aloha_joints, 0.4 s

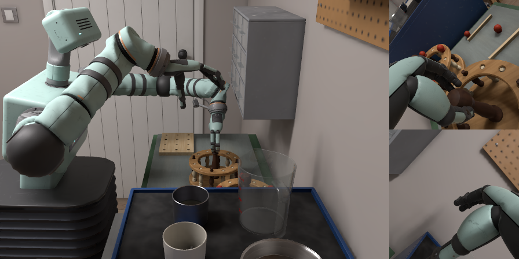R joints 91 92 -33 124 103 -87 77, 496 -236 444, 42 8 -90, 88 17 43, 81, tips 13 -10 103, 18 89 104, 3 90 105. L joints 77 50 -51 88 126 -85 -16, 546 89 155, 0 0 -100, -2 100 0, 33, tips 14 -16 104, 19 -62 105, 5 -63 105. Torso joints 180. Base. Camera 484 -1071 710, -1 92 -39, 100 1 0
[1.345, 0.871, -0.886, 1.537, 2.205, -1.476, -0.276, 0.41, 0.014, -0.016, 0.104, 0.019, -0.062, 0.105, 0.005, -0.063, 0.105, 1.590, 1.612, -0.585, 2.161, 1.802, -1.522, 1.336, 1.00, 0.013, -0.010, 0.103, 0.018, 0.089, 0.104, 0.003, 0.090, 0.105, 0.180, 0.000, 0.000, 0.000]

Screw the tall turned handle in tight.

[1.339, 0.931, -0.922, 1.658, 1.988, -1.307, 0.025, 0.45, 0.012, -0.015, 0.104, 0.019, -0.063, 0.105, 0.005, -0.064, 0.105, 1.592, 1.613, -0.584, 2.163, 1.804, -1.523, 1.338, 1.00, 0.013, -0.010, 0.103, 0.018, 0.089, 0.104, 0.003, 0.090, 0.105, 0.180, 0.000, 0.000, 0.000]
